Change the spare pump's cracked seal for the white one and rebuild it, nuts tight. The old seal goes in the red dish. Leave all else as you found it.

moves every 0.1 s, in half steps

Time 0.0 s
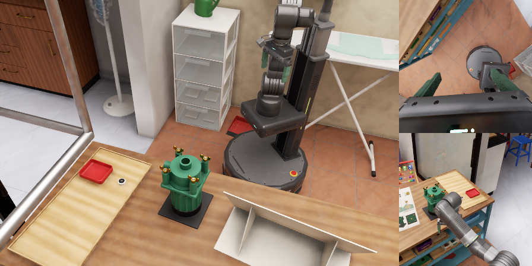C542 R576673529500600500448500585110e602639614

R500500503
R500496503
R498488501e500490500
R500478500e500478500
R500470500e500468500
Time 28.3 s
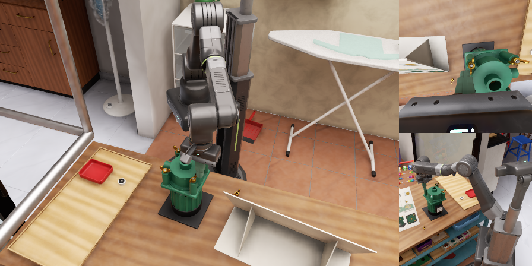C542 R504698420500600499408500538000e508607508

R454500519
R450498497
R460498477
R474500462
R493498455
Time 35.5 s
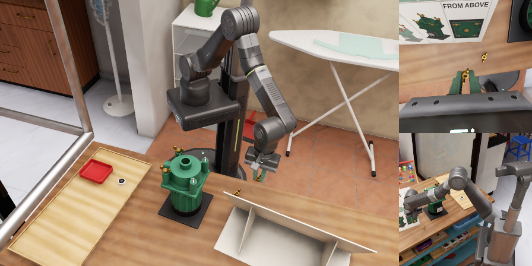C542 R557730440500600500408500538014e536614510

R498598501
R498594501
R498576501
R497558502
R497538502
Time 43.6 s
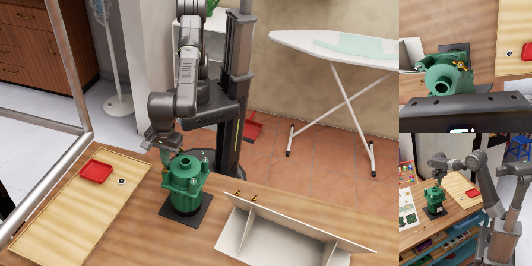C542 R477699432500600500408500538000e496602515

R458498477
R474500462
R493498455
R514498459
R534498469
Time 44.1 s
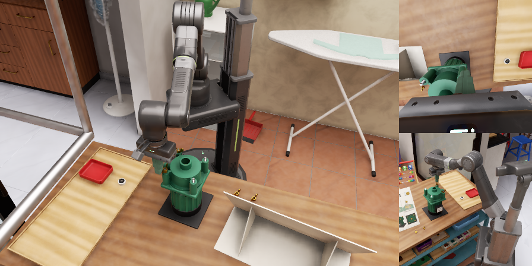C542 R473698422500600501408500538000e494608507

R545498486
R548498507
R539498528
R525498544
R507498550
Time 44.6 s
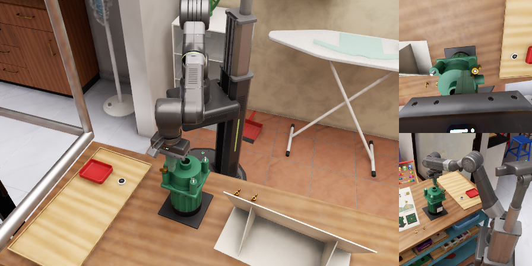C542 R482699427500600500407500538000e498605510

R488498547
R467496532
R456498518
R452498499
R459498479
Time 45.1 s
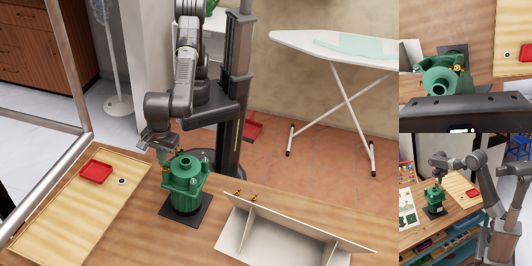C542 R473698431500600500408500538000e495602514

R474500462
R493498455
R516498458
R534498469
R543498487
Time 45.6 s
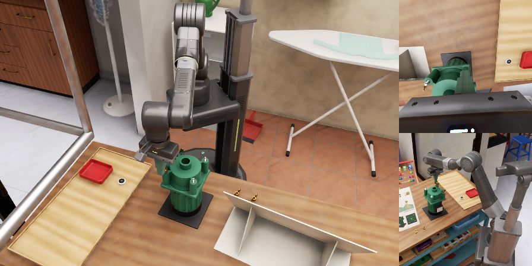C542 R475698421500600500408500538000e495608506

R548498507
R540498527
R525498544
R506498551
R486498548
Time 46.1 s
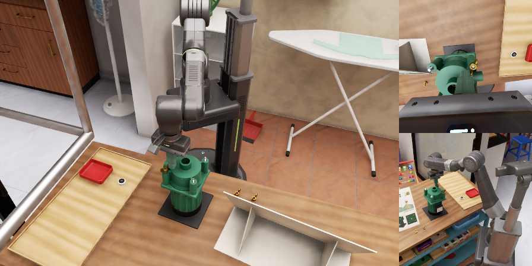C542 R482698429500600500407500538000e498603512

R465498534
R455498517
R452498496
R460498477
R477500462
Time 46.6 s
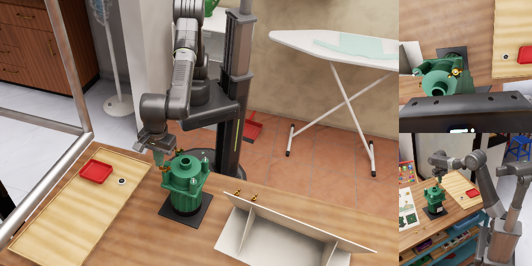C542 R471698429500600500408500538000e494604512

R493496458
R499486476
R503476500500500500534
R522478516
R542490519
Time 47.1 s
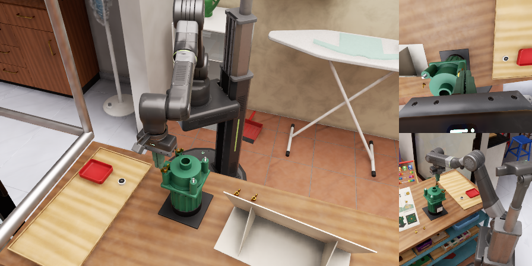C542 R472694425500600500408500538002e494605510

R531498512
R509498506
R500500503
hold
hold
hold
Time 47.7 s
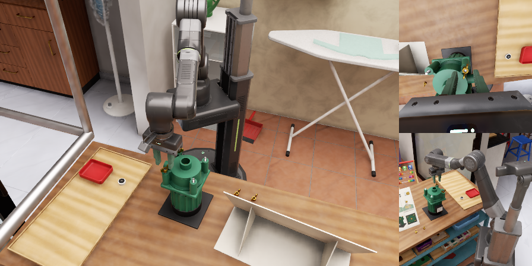C542 R476694426500600500408500538034e496604511

R500512503500498500500
R500526503500496500500
R500528503500496500500
R501522502
R501512502498498501500
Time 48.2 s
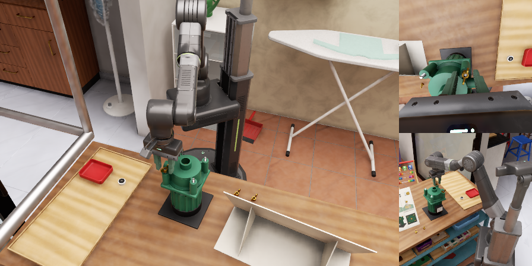C542 R476701426500600500407500536034e496606510

hold
hold
R500498503500500500466
hold
hold
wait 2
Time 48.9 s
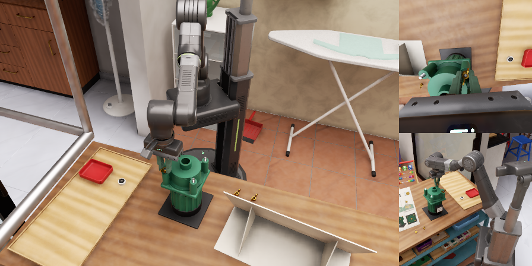C542 R476701426500600500406500535014e496606510

hold
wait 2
R500494503
R500490503
R500490503
hold
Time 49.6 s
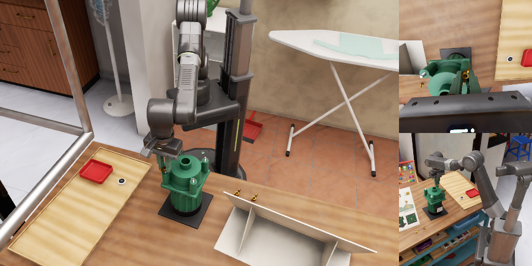C542 R476699426500600500406500535014e496605510

hold
hold
R501488502
R496474505
R478462521
R458460537
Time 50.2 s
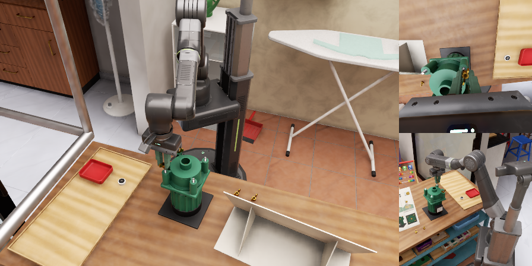C542 R474695428500600500406500535014e495603513

R440482553
R430514560500502500500
R434546555
R445568547
R463586533
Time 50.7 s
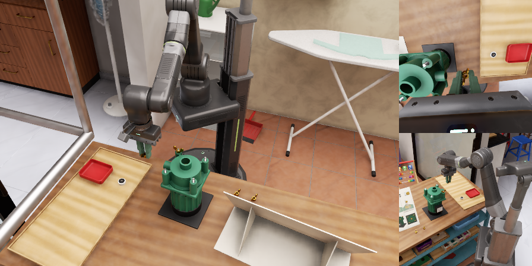C542 R458701442500600500407500536014e488600519

R477594522500502500500
R487598512
R493600508
R496602505
R500602503
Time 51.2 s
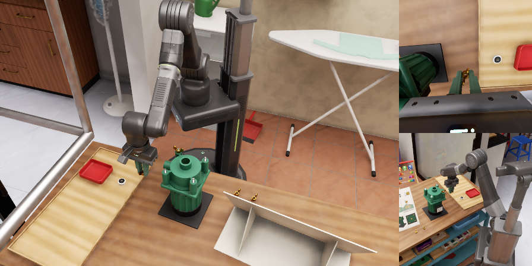C542 R454730445500600500407500537014e483609507

R501600504500502500500
R501594502
R501578502
R500560503
R501540504
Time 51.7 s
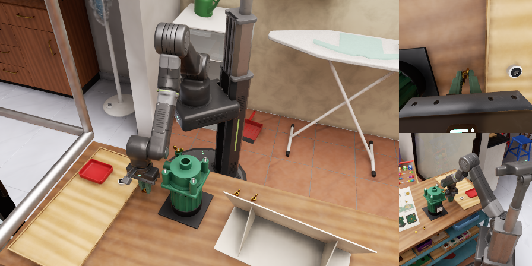C542 R454754445500600500407500538014e481622495

R502524503
R501510502
hold
hold
R500500503500500500520
R500496503
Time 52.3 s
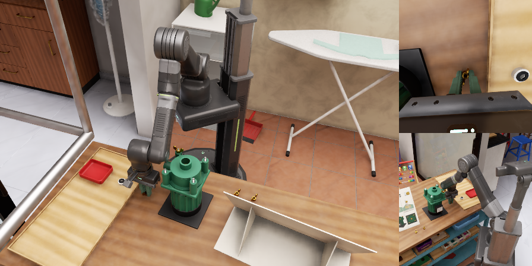C542 R454757445500600500407500538014e480623493

R500476503
R501452502498500501490
R501428502498500501466
R501412502
R500402500
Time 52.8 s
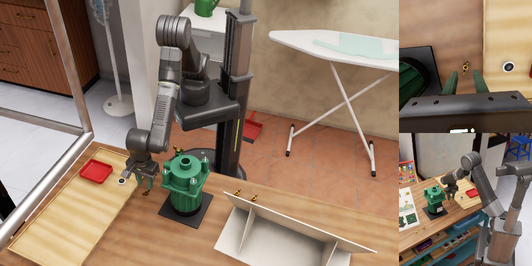C542 R454742445500600500407500538034e482615501

R501396502
R502394503
R505394504
R511396504
R520400510
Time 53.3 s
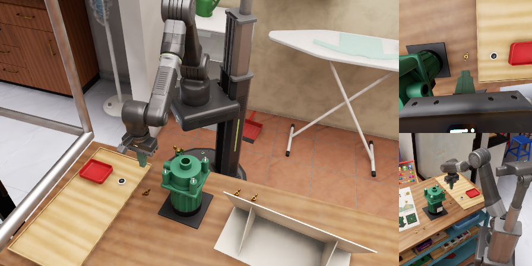C542 R455713445500600500407500538000e486602516

R536406515
R553414520
R570432527
R584454532
R588478531
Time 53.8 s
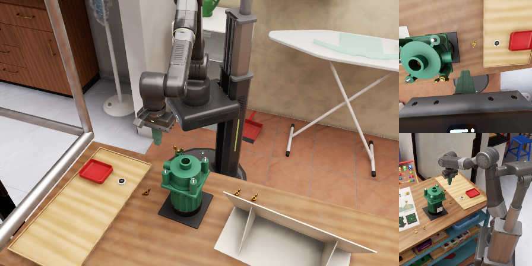C542 R471693451499600499407500538000e494593531

R582496529
R557510522
R531516514
R512512506
hold
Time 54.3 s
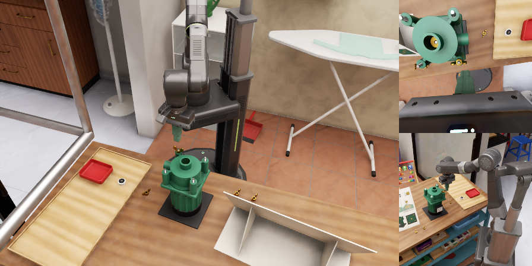C542 R485695456499600500407500538000e499591536

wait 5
R498500501
hold
hold
hold
R500514503
R497528500
